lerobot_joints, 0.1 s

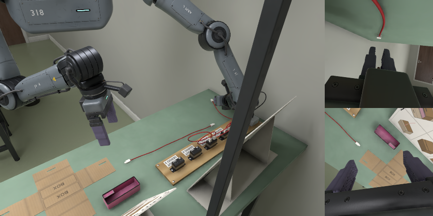R joints 17 -4 -53 108 28 -115 137, 374 78 269, 10 14 -99, 95 -32 5, 94. L joints 36 54 -101 37 -84 1 69, 57 653 59, -83 12 -55, -14 -99 0, 16. Torso joints 683. Base. Camera 878 81 708, -76 25 -60, 29 96 2
{"right_j1.pos": 16.9, "right_j2.pos": -4.4, "right_j3.pos": -52.6, "right_j4.pos": 108.2, "right_j5.pos": 27.5, "right_j6.pos": -114.8, "right_j7.pos": 136.9, "right_grip.pos": 100, "left_j1.pos": 35.7, "left_j2.pos": 54.3, "left_j3.pos": -100.8, "left_j4.pos": 37.3, "left_j5.pos": -83.7, "left_j6.pos": 1.3, "left_j7.pos": 68.7, "left_grip.pos": 17, "t1.pos": 683.4, "forward.pos": 0.0, "left.pos": 0.0, "turn_left.pos": 0.0}

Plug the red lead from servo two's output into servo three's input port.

{"right_j1.pos": 16.9, "right_j2.pos": -4.3, "right_j3.pos": -52.6, "right_j4.pos": 108.2, "right_j5.pos": 27.5, "right_j6.pos": -114.7, "right_j7.pos": 136.9, "right_grip.pos": 100, "left_j1.pos": 34.5, "left_j2.pos": 54.5, "left_j3.pos": -100.6, "left_j4.pos": 37.4, "left_j5.pos": -82.6, "left_j6.pos": 1.5, "left_j7.pos": 68.8, "left_grip.pos": 21, "t1.pos": 683.4, "forward.pos": 0.0, "left.pos": 0.0, "turn_left.pos": 0.0}
